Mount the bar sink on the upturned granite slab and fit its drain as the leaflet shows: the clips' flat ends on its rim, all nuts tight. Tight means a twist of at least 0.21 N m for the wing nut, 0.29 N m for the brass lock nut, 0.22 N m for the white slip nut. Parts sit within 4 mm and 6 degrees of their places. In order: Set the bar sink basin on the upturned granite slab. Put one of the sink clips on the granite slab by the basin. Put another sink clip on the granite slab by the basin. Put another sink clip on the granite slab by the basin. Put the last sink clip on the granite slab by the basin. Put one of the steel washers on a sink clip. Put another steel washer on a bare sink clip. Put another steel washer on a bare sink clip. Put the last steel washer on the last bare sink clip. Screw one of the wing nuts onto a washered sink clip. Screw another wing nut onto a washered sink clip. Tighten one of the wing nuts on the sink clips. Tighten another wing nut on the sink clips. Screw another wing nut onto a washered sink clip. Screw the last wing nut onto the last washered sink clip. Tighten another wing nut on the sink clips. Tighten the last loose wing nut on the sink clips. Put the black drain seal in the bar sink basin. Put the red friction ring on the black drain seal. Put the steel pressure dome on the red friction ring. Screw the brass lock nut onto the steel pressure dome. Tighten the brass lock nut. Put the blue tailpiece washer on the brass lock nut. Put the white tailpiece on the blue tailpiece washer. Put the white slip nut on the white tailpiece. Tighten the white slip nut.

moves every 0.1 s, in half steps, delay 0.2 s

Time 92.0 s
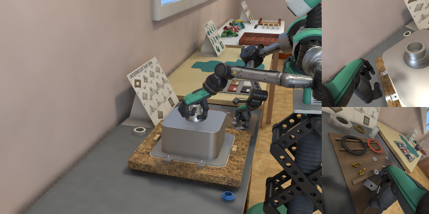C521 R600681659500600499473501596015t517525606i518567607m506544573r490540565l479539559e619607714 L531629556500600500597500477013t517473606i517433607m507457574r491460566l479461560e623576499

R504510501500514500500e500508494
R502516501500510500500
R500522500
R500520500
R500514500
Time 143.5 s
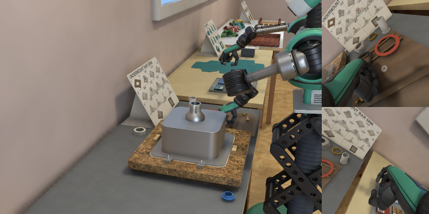C521 R598631756500600500409500540013t517527607i517567608m506543574r490540566l479539559e704569742 L584685676499600499595500470000t517464606i519444607m506457574r490460565l479461559e576605596

L502492501t499500501i499497502m500500502r500500502l500500502
L500486500r500500502l500500502
L500482500
L498474499m500500501r500500501l500500501
L500468500m500500501
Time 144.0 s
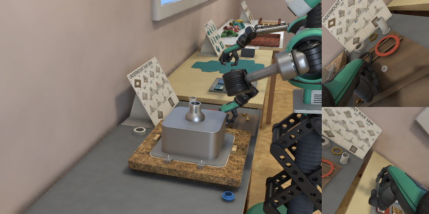C521 R598631756500600500409500540013t517527607i517567608m506543574r490540566l479539559e704569742 L585683676499600499595500470000t517463606i519444608m506457573r490460565l479461558e575605595

L500468500
L500476500
L500488500
hold
L500498500
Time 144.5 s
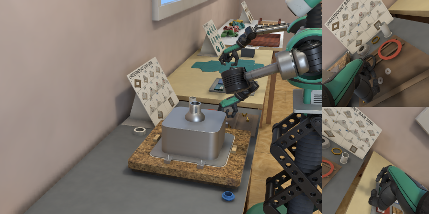C521 R598631756500600500409500540013t517527607i517567608m506543574r490540566l479539559e704569742 L584677676499600499595500470000t517463606i519443608m506457574r490460566l478461559e574602595

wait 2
Lt500506501i499494500
Lt500511502i499490500
hold
Lt500505500
Lt500501499
